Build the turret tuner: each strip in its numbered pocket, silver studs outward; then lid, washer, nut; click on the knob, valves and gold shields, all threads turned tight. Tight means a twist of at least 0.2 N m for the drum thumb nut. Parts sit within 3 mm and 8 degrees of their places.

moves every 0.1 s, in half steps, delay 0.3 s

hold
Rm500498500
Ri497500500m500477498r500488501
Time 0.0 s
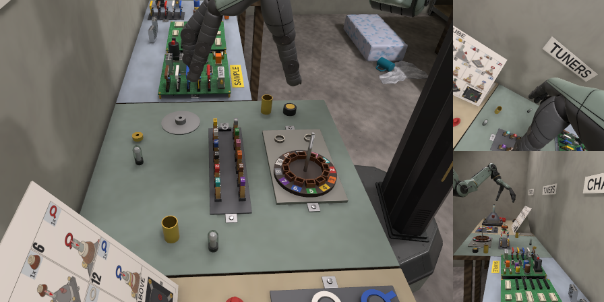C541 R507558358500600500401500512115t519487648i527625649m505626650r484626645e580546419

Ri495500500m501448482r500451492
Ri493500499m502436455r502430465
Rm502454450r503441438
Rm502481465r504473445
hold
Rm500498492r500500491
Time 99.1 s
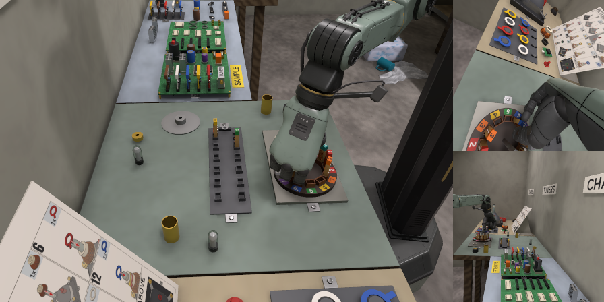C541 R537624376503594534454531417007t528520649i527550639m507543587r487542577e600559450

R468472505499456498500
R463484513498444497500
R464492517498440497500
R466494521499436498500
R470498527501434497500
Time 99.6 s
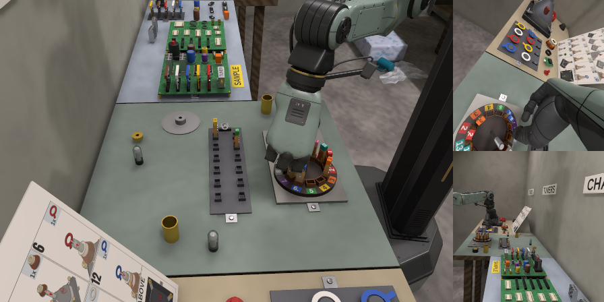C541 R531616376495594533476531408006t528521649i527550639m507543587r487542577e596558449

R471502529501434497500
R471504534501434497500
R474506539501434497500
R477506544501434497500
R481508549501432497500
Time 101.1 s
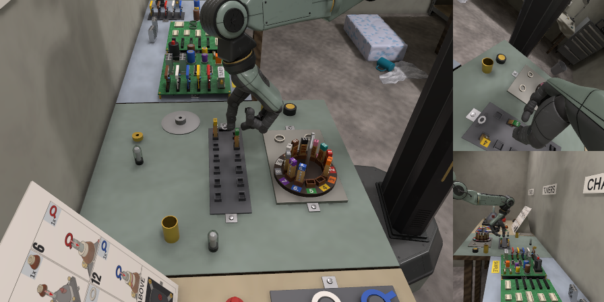C541 R513623409472596494596528500006t528521649i527550639m507543587r487542577e574549450

hold
hold
R500500500
hold
Rt500509500
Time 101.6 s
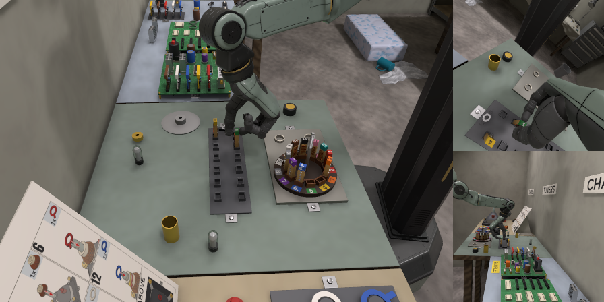C541 R512627410472596494596528503006t528521649i527550639m507543587r487542577e573548449

hold
hold
Rt499507499i499500499
Rt499509499i499499498
Rt499511498
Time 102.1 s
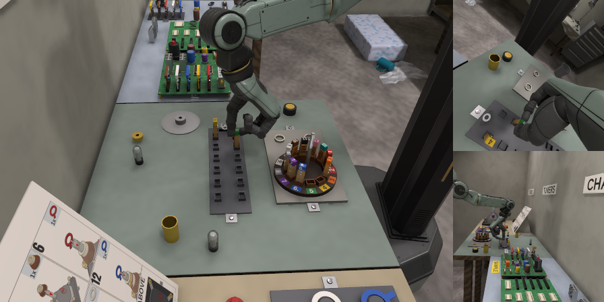C541 R512627410472596494596528503001t528527649i527551639m507543587r487542577e573548449

Ri500496497
Rt499508499i501494497
Rt499505500i501492496
hold
hold
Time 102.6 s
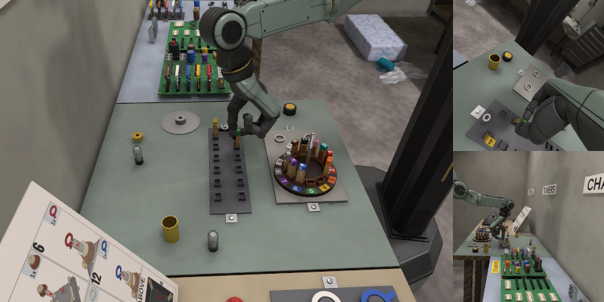C541 R512627410472596494596529503000t527530649i525552639m507543587r487542577e573548449

R503478501499500503500
R506456499500502507500
R515448498499506514500
R523448495500510519500
R525448494501512521500
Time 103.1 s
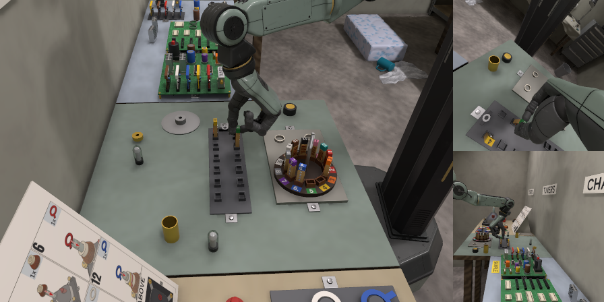C541 R513623410469595494595531503000t526529650i526550639m507543587r487542577e576550450

R532448490502518522500
R544444480504530526500
R555442471505540527500
R559448462506548525500
R557456454507554519500
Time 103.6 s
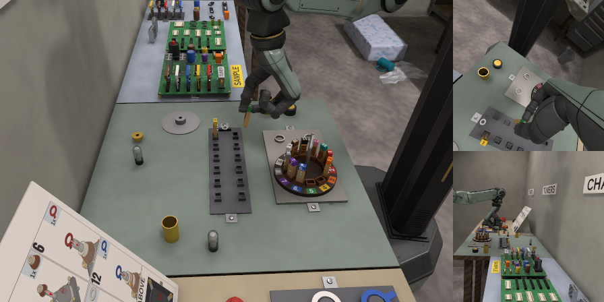C541 R520608408450586502586550488000t526529650i526550639m507543587r487542577e591558455

R551466446508558514500
R543476439507560508500
R536482436505562504500
R532492436499564498500
R526500435494568494500
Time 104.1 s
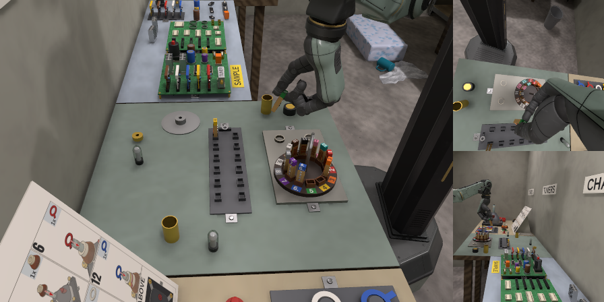C541 R535596396446576536560565454000t526529650i526550639m507543587r487542577e597558448

R520514437486568492500
R514528438478566490500
R508548451469558488500
R502564464462546490500
R501568483464532494500
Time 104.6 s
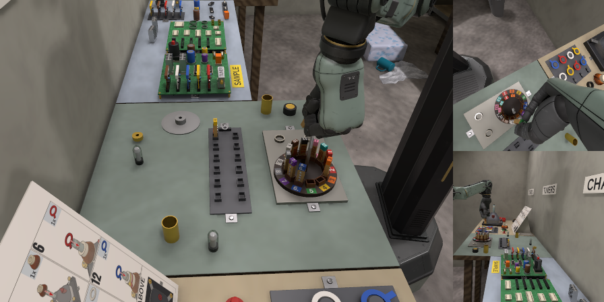C541 R543598379481581555523558422000t526529650i526550639m507543587r487542577e593553437

R501562497468516498500
R500548504477506500500
R500534504486502499500
R499520503
R498512501
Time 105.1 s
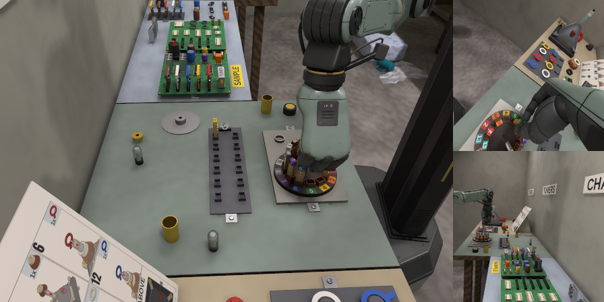C541 R545614373497594535503535406000t526529650i526550639m507543587r487542577e595557445

hold
hold
R501500502
hold
hold
R498504501501502502500
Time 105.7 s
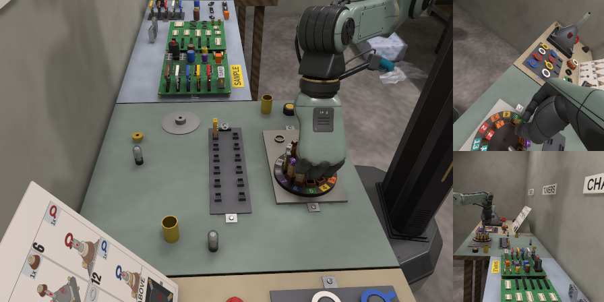C541 R544618373498595531503531405000t526529650i526550639m507543587r487542577e597558448

R498510501
R500514500
R501514502
R501516502
R500518500
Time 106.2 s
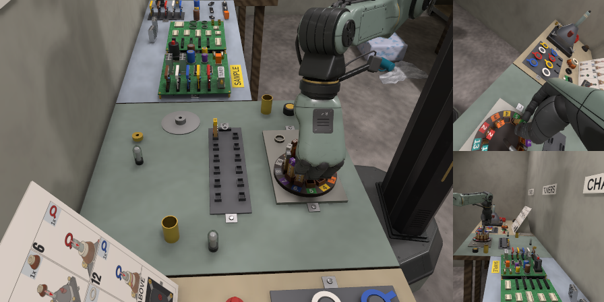C541 R544619373497595531502531405000t526529650i526550639m507543587r487542577e597558448

R500514500
R500510500
R500506500
hold
hold
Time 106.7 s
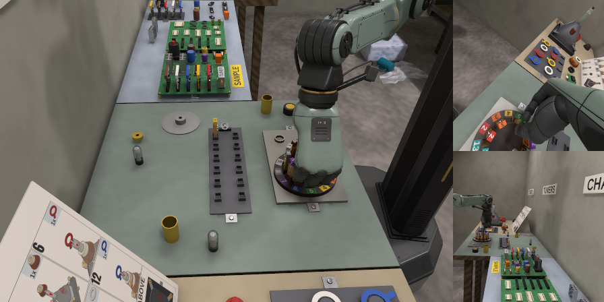C541 R544624374497595531502532405000t526529650i526550639m507543587r487542577e597558449

Rt506485499i501500500
R500500500500502500500t509477498
Rt511479497i501501501
Rt501492499
Rt494507500
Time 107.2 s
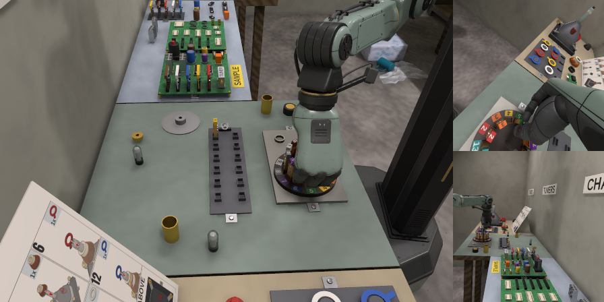C541 R544624374498595531501531405010t532517649i527550638m507543587r487542577e597558449

Rt492512501
Rt495511501
Rt498507500
hold
hold
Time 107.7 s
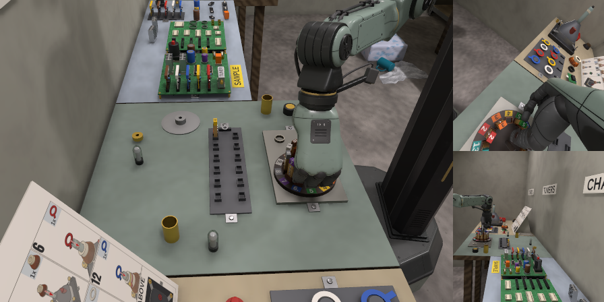C541 R544624373498595531501531405011t529516649i527550639m507543587r487542577e597558449

R499480498503498501500
R492462498505494501500
R470462504508478502500
R450472514510460501500
R437484527510446501500
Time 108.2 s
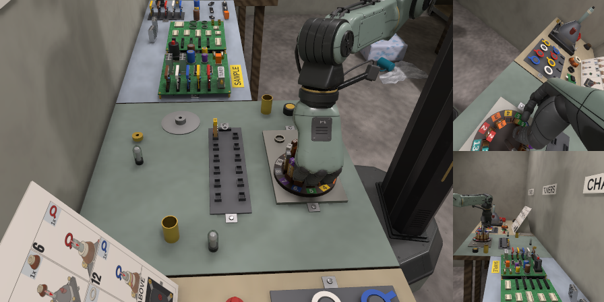C541 R544620373496594533503533406006t528521649i527551639m507543587r487542577e596558447

R430494540508440502500
R434500549505438504500
R440502555502438503500
R443504560501438502500
R446506565500438500500
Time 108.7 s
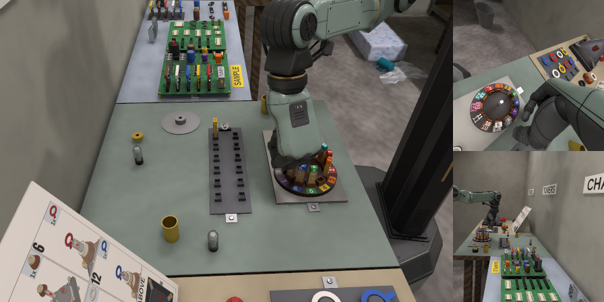C541 R528616380479592534542540418006t528521649i527551639m507543587r487542577e586553442

R446508570497440499500
R451512574496440498500
R453514577498442497500
R455514581499442494500
R458516581499444491500
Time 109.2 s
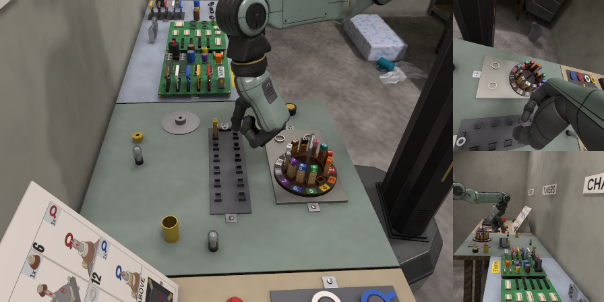C541 R511618400463592512583539459006t528521649i527551639m507543587r487542577e576549447

R467516569499456491500
R474516550501468490500
R484520528502482492500
R492522510501494495500
R497520502
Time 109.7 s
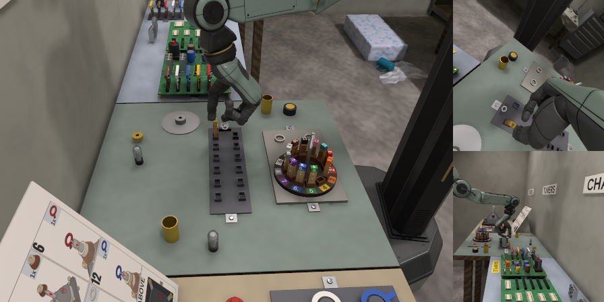C541 R501623418469595494595531500006t528521649i527551639m507543587r487542577e566545452

R497514499
hold
hold
hold
Rt499503500
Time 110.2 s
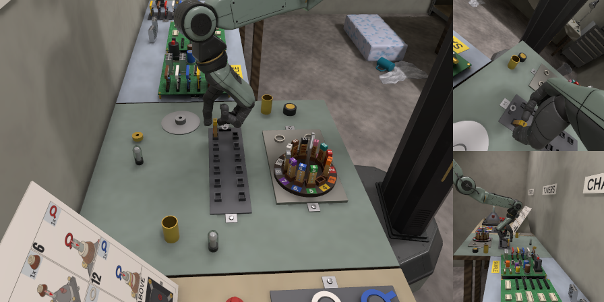C541 R499627420472596494596528503006t528521649i527551639m507543587r487542577e562541451

R500500500500498500500t499509500i499500499
hold
hold
Rt500506500i500499500
Rt500508500i500497500
Rt500510500i500496499
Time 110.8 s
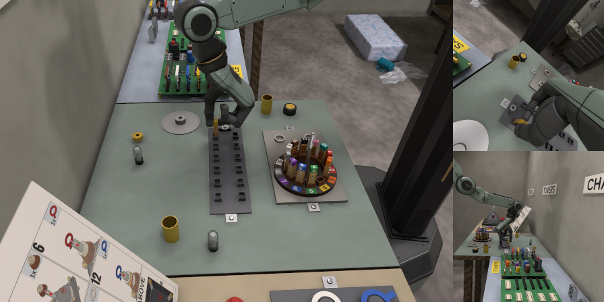C541 R499627420472596493596528504000t527528649i526551639m507543587r487542577e562541451

Ri500495498
Rt500508499i500494496
Rt500506499i500493495
hold
hold
